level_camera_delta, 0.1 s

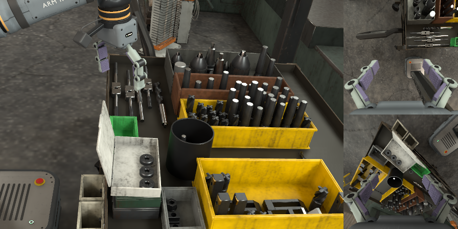R -60 449 783, 13 99 3, -72 8 69, 106. L -199 332 1578, 30 95 -1, 10 -4 -99, 106. Camera 793, 7 56 83, 99 -12 0

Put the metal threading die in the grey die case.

R531549511492456492500 L500500500500500500500
